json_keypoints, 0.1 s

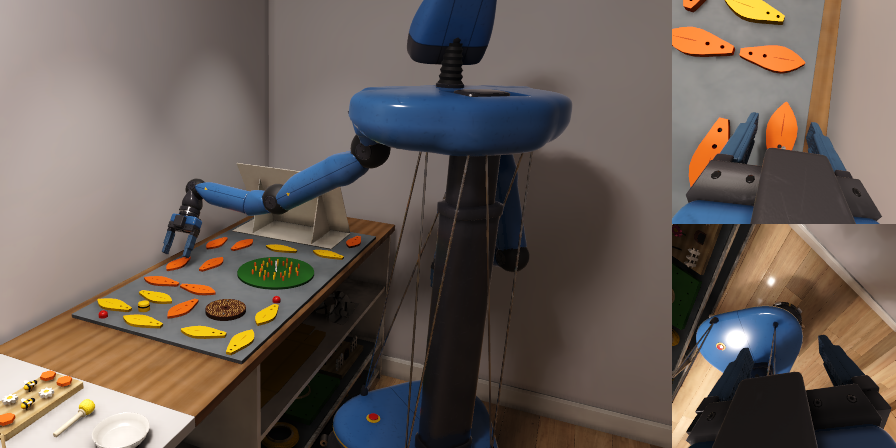R 240 -215 655, 0 0 -100, 0 -100 0, 94. L 467 711 812, -41 42 -81, 71 70 0, 70. Base. Camera -1365 993 1527, 86 -40 -32, -41 -91 4
{"right": {"points": [240.0, -215.2, 775.1, 240.1, -158.2, 655.1, 240.2, -272.2, 655.2]}, "left": {"points": [516.3, 660.6, 909.3, 499.2, 742.6, 812.3, 435.0, 679.5, 812.1]}, "base": [0.0, 0.0, 0.000]}

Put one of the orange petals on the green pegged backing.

{"right": {"points": [240.0, -215.1, 774.9, 240.0, -158.1, 654.9, 240.2, -272.1, 655.0]}, "left": {"points": [511.3, 668.6, 915.8, 500.6, 743.7, 812.5, 436.4, 680.6, 812.5]}, "base": [0.0, -0.1, 0.000]}
